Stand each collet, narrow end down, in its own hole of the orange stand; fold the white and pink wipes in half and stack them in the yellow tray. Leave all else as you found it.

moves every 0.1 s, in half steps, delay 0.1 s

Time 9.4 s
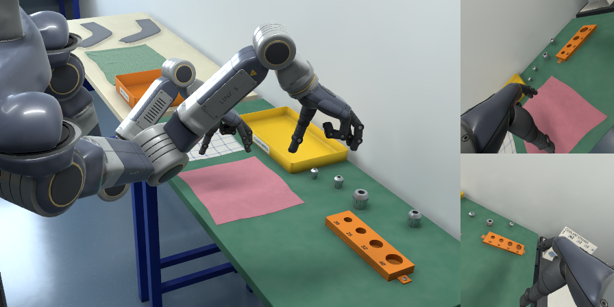C528 R547631502500600500598500521096t515488623i523606624m506606625r490540566l479539560e468634495 L500679586500600499402500479096t515512623i523394624m506394625r490460567l479461560e430680551

R519506474500506492500e522528474
R530512460497508489500e530540460
R537520450497508486500e537550444
R540530444496506485500e538562429
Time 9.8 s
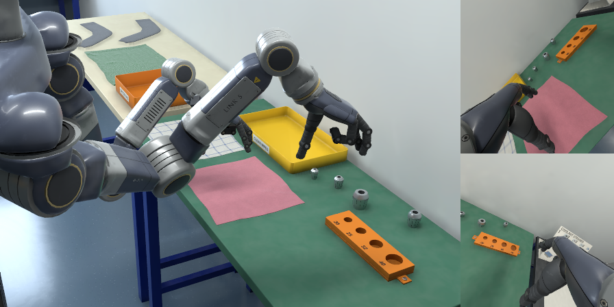C528 R553633496506600498599494516096t515488623i523606624m506606625r490540566l479539560e474642486 L500678586500600499402500479096t515512623i523394624m506394625r490460567l479461560e430680551

R537544441496504487500e535568415
R529560442494502492500e527570403
R518576445496500496500e514570397
R504590453499496501500e498568395
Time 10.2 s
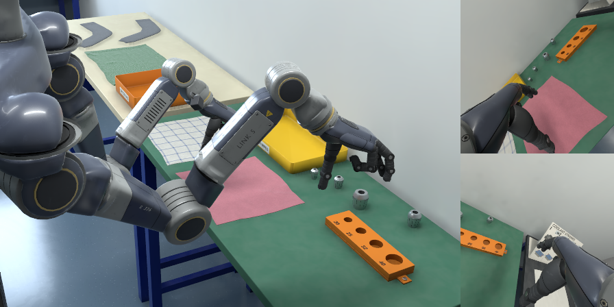C528 R561645484514599493598487514096t515488623i523606624m506606625r490540566l479539560e480658465 L500679586500600499402500479096t515512623i523394624m506394625r490460567l479461560e430680551

R488598461502494507500e484562401
R475598468504494510500e475554411
R467594476506494514500e469544426
R464582485507494515500e468534441
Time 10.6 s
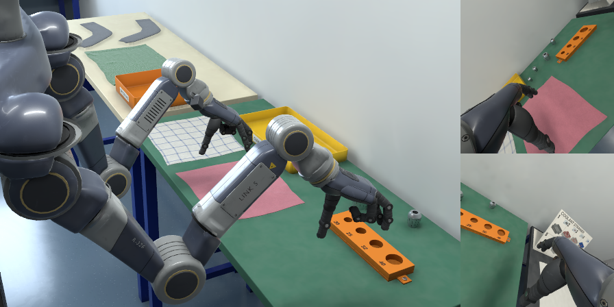C528 R558667476509599495598492518096t515488623i523606624m506606625r490540566l479539560e475670446 L500679586500600499402500479096t515512623i523394624m506394625r490460567l479461560e430680551

R466564492507496513500e472524457
R473544496506498508500e480516472
R486524497503498506500e488508486
R494506497
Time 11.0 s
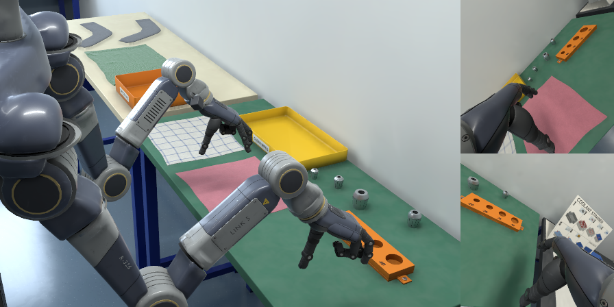C528 R551680475501600500598499521096t515488623i523606624m506606625r490540566l479539560e470674439 L500679586500600499402500479096t515512623i523394624m506394625r490460567l479461560e430680551

R497500497501500501500
R499498499
hold
hold
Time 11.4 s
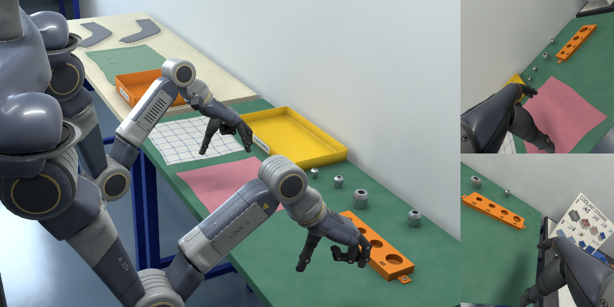C528 R551680475500600500598500521096t515488623i523606624m506606625r490540566l479539560e470674439 L500679586500600499402500479096t515512623i523394624m506394625r490460567l479461560e430680551

hold
R497498497
hold
R497498497
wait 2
B501501501
B506506504
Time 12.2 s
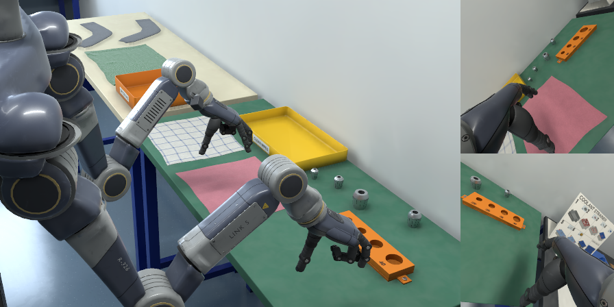C528 R551680474500600500598500521096t515488623i523606624m506606625r490540566l479539560e470674439 L500678586500600500402500479096t515512623i523394624m506394625r490460567l479461560e430680551

B514513510
L501502504500500500500 B523522516
B531530522
B537536527
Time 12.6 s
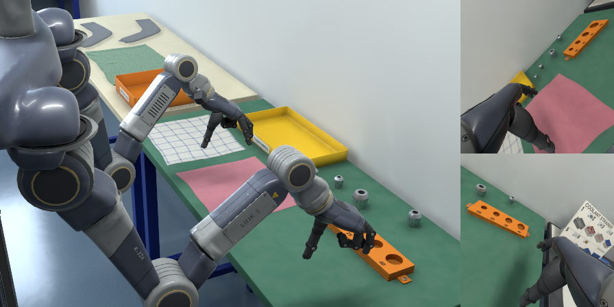C528 R558680491500600501597500525096t515488623i523606624m506606625r490540566l479539560e479674453 L502678601500600500403500475096t515512623i523394624m506394625r490460567l479461560e434680563

B541540530
R496498501 B544543531
B545544532
B544543532
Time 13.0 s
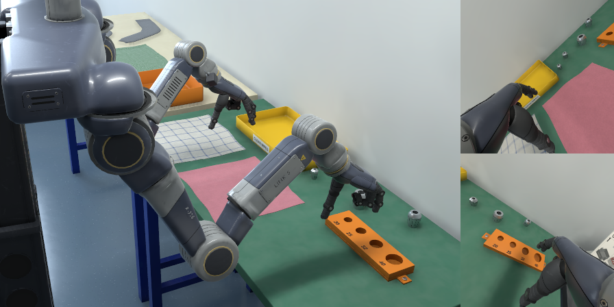C528 R571680530500600500594500535096t515488623i523606624m506606625r490540566l479539560e496674483 L505678633500600500406500465096t515512623i523394624m506394625r490460567l479461560e440680588

B541540530
B536535527
B530529522
B523523517
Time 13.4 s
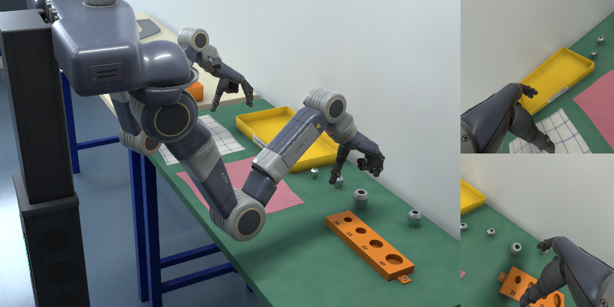C528 R578680564499600500591501542096t515488623i523606624m506606625r490540566l479539560e508674510 L504679661500600499409500458096t515512623i523394624m506394625r490460567l479461560e444680610

B515515511
B507506505
hold
hold
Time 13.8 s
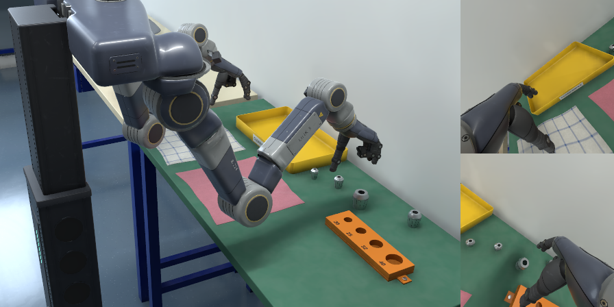C528 R580680572500600500590500544096t515488623i523606624m506606625r490540566l479539560e510674517 L504679667500600500410500456096t515512623i523394624m506394625r490460567l479461560e444680616

hold
hold
hold
hold
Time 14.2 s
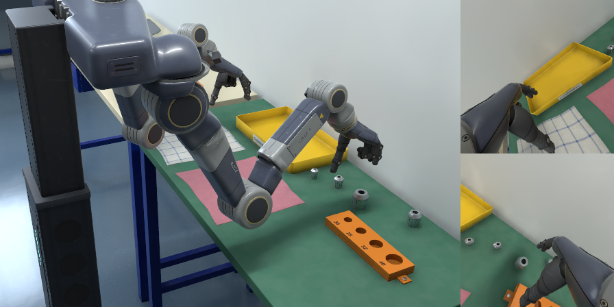C528 R580680571500600500590500544096t515488623i523606624m506606625r490540566l479539560e510674517 L504679667500600500410500456096t515512623i523394624m506394625r490460567l479461560e444680616

hold
hold
hold
E499500
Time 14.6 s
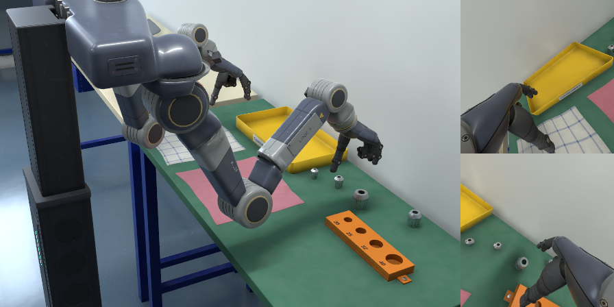C528 R580680571500600500590500544096t515488623i523606624m506606625r490540566l479539560e510674517 L504678667500600500410500456096t515512623i523394624m506394625r490460567l479461560e444680616

E483501
E455504
E423507
E402509
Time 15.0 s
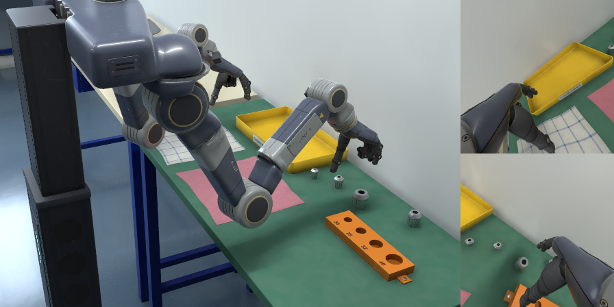C528 R580680571500600500590500544096t515488623i523606624m506606625r490540566l479539560e510674517 L504679667500600500410500456096t515512623i523394624m506394625r490460567l479461560e444680616

E399509
E416507
E448504
hold
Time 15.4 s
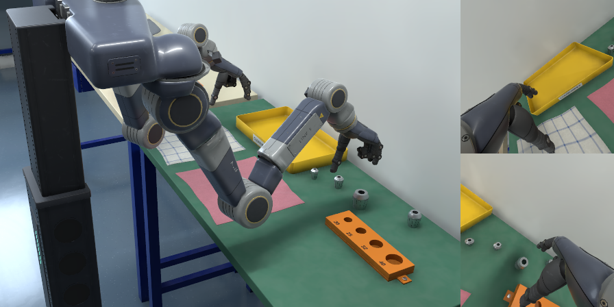C528 R580680571500600500590500544096t515488623i523606624m506606625r490540566l479539560e510674517 L504678667500600500410500456096t515512623i523394624m506394625r490460567l479461560e444680616

hold
hold
hold
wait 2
R515504492502504501500t500505501i500492501m500495500
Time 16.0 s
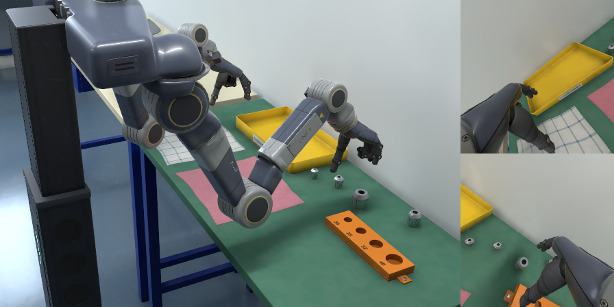C528 R580680571500600500590500544096t515488623i523606624m506606625r490540566l479539560e510674517 L504678667500600500410500456096t515512623i523394624m506394625r490460567l479461560e444680616

R535510483504508500500t500512501i500485501m500488500
R555518473506516501500t500512501i500486500m500488500
R567522468508524502500t500513500i501489500m500488500
R570522465511528501500t500512500i501488500m500488500
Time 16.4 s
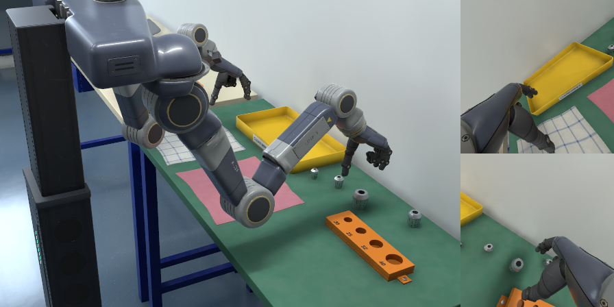C528 R589683567499600503593500536077t515500624i523590625m506594625r490540566l479539560e513673517 L504678667500600500410500456096t515512623i523394624m506394625r490460567l479461560e444680616

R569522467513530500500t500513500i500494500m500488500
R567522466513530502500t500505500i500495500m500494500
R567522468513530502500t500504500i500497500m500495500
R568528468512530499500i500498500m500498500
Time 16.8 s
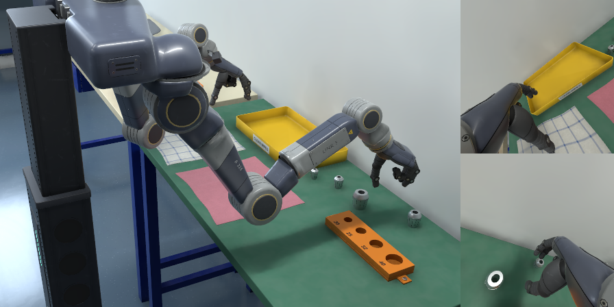C528 R605688561499599513599500514054t515512624i524581625m506582625r490540566l479539560e518670517 L504678667500600500410500456096t515512623i523394624m506394625r490460567l479461560e444680616

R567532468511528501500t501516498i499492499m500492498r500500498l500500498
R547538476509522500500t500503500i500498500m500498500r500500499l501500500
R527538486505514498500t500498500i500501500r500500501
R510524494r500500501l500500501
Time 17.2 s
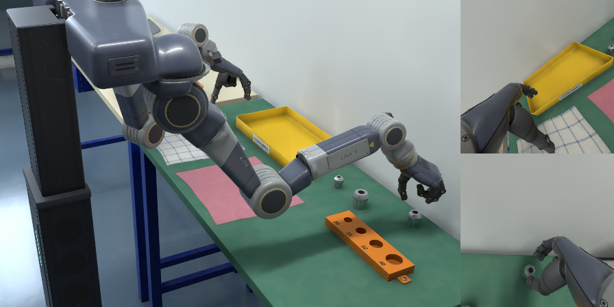C528 R618696556501598520600500495041t516520624i524576625m506577625r490540565l479539559e521668517 L504678667500600500410500456096t515512623i523394624m506394625r490460567l479461560e444680616

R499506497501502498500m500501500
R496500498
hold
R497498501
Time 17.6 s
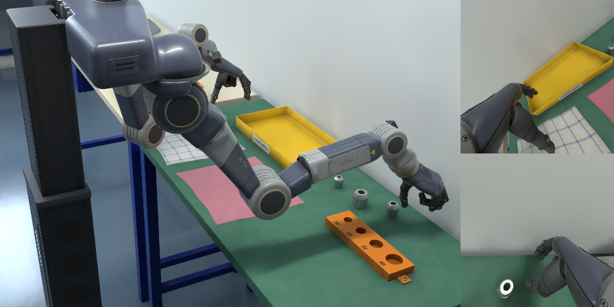C528 R619698555502598521600500493048t515515624i524578625m506578625r490540566l479539560e520668517 L504678667500600500410500456096t515512623i523394624m506394625r490460567l479461560e444680616

R486500511
R472500522
R458500531
R451504537499502502500t500504500i500496500m500496500
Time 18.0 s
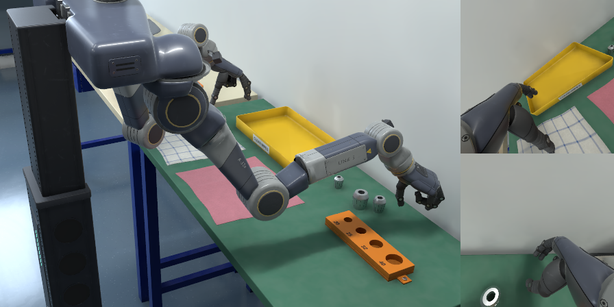C528 R615698558502598521600500493048t515515624i524578625m506579625r490540566l479539560e517670518 L504678667500600500410500456096t515512623i523394624m506394625r490460567l479461560e444680616

R458518531t500506500i500498500m500498500
R472530522500500500500t500503500i500497500m500497500
R486532511t500504500i500495500m500495500
R495526502t500504500
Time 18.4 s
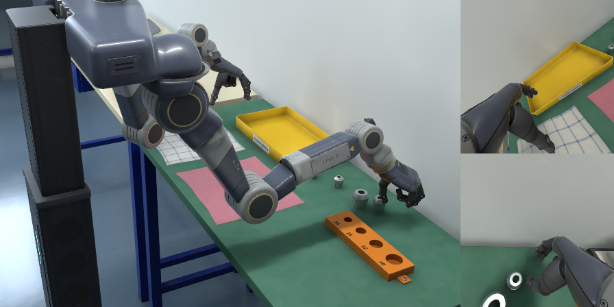C528 R607703565502598520600500493041t515519624i524575625m506575625r490540566l479539560e513673518 L504678667500600500410500456096t515512623i523394624m506394625r490460567l479461560e444680616

R499516497i500495500m500495500
Rt500501500i500499500m500499500
R498498499t500506499i500497500m500497499r500500499l500500499
Rt500502500i500497500m500497500r499500500l501500500
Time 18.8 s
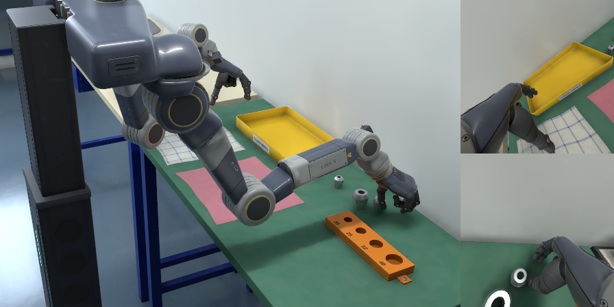C528 R607706565501598520600500493032t515523624i524570625m506570625r490540566l479539560e512673518 L504678667500600500410500456096t515512623i523394624m506394625r490460567l479461560e444680616

Rt500503500i500496500m500496500
Rt500502500i500496500m500496500
Rt500503500i500496500m500496500
Rt499503500i500495500m500496500r501500500
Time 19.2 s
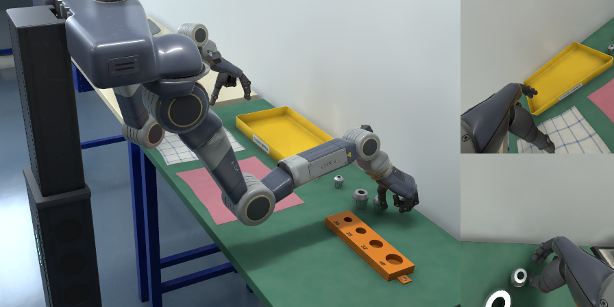C528 R607706565501598521600500493023t516527624i524565625m506565625r490540566l479539560e512673518 L504678667500600500410500456096t515512623i523394624m506394625r490460567l479461560e444680616

Rt499503500i500495500m500496500
Rt500503500i500495500m500496500
Rt500503500i500495500m500496500
Rt500503500i500495500m500496500
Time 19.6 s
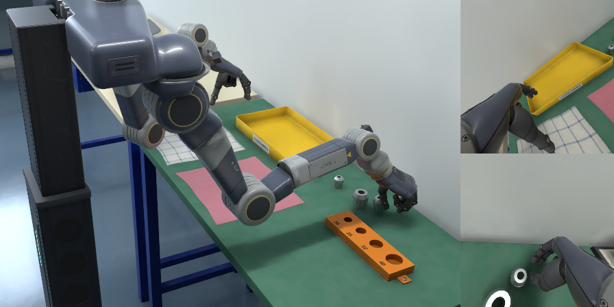C528 R607706565501598521600500493014t515531624i524559625m506560625r491540566l479539560e512673518 L504678667500600500410500456096t515512623i523394624m506394625r490460567l479461560e444680616

Rt500503500i500495500m500496500
Rt500504500i500495500m500496500
Rt500504500i500495500m500496500
Rt500504500m500496500
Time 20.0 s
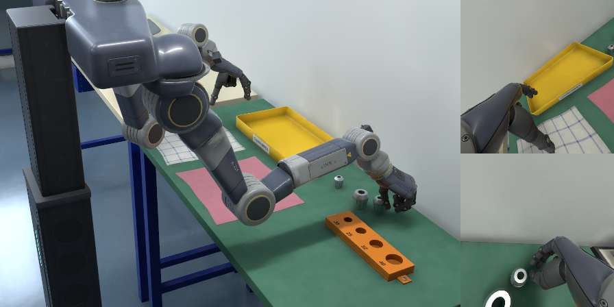C528 R607706565501598521600500493004t515535624i524553626m506555625r491540566l479539560e512673518 L504678667500600500410500456096t515512623i523394624m506394625r490460567l479461560e444680616

Rt500504500m500496500
R498496499t500504500
R499478497500496500500t500504500
R496456494500492500500t500504500
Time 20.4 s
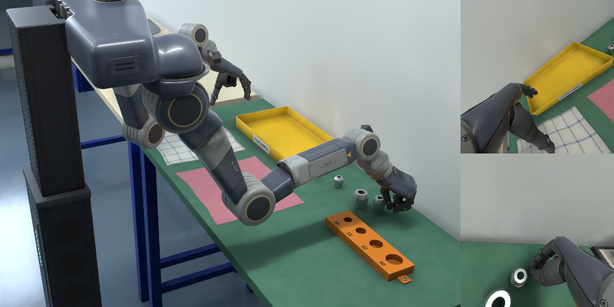C528 R607706565501598520600500493000t515539624i524551626m506551625r491540566l479539560e513673518 L504678667500600500410500456096t515512623i523394624m506394625r490460567l479461560e444680616

R490436480500486500500t500503499i499498499m500498499
R481428462500478500500t501510496i498494497m500494497r500500498l500500498
R468444438500472500500t501511495r500500497l500500497
R457468418500468500500t500503499i500498499m500498499
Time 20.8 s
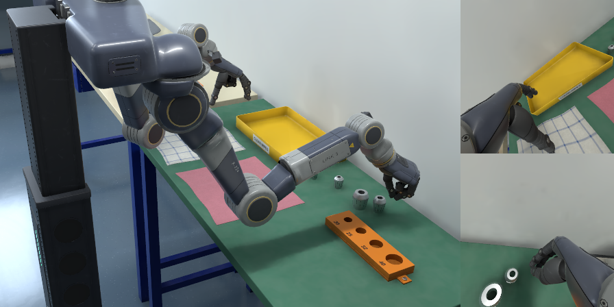C528 R604692559499598520600499507000t515542624i523550625m506549625r491540565l479539558e512674514 L504679667500600500410500456096t515512623i523394624m506394625r490460567l479461560e444680616

R455486410500466500500m500499500r500500497l500500497
R453498409499466502500i500498500r500500497
R454510411501470503500r499501498l500501498
R457522419501472503500r499501499
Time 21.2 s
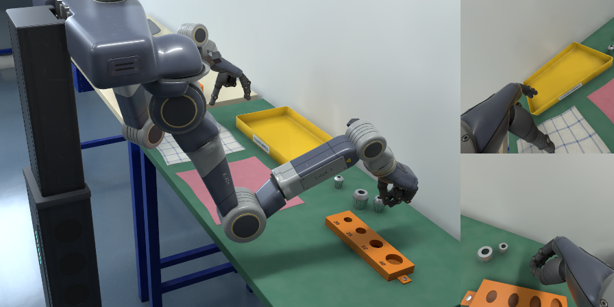C528 R594689539494598519595499531000t515541624i524550625m507550625r491540561l479539555e506678506 L504678667500600500410500456096t515512623i523394624m506394625r490460567l479461560e444680616

R471536444500480500500i499498499
R485542471500488500500
R493528488499494502500
R497510496
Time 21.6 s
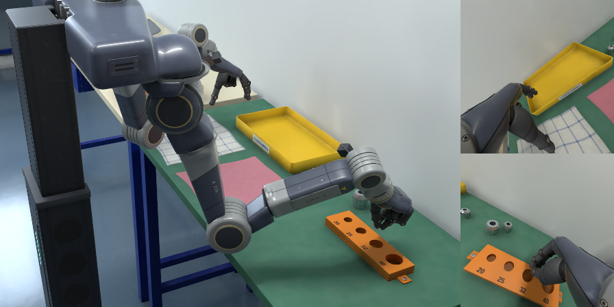C528 R589697529491598519590500543000t515541624i524550625m507550625r490541561l478540554e501680504 L504678667500600500410500456096t515512623i523394624m506394625r490460567l479461560e444680616

hold
hold
hold
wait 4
R499482506t500501500i500501500m500501500l500500501
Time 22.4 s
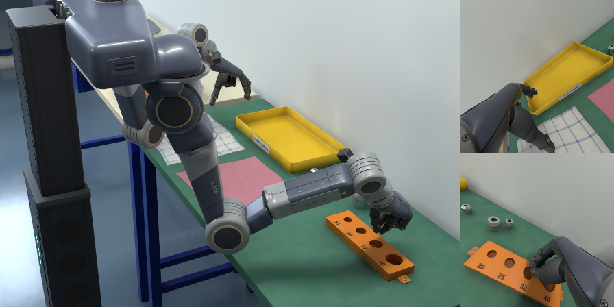C528 R589698529491598518590500544000t515541624i524550625m507550625r490541561l478540554e501680504 L504678667500600500410500456096t515512623i523394624m506394625r490460567l479461560e444680616

R502468519498498499500t500490501i502512502m500512501r500500502l500500502
R510472545495494496500t500478501i502523501m501522501r500501503l501498503
R516484568492492494500t500476500i501524500m500523500r500501504l501499503
R519492585489490495500i499517498m499517499r500500502l501499503
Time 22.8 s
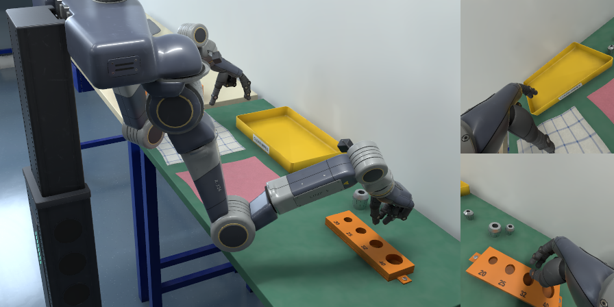C528 R590693536492598516589500546025t515526625i526566627m507566626r490541563l479539557e506678506 L504678667500600500410500456096t515512623i523394624m506394625r490460567l479461560e444680616

R521496590490488493500i498508499r500500502
R521498590490488493500r500499501l500500501
R522500588488490492500r500499501
R520502587491490491500
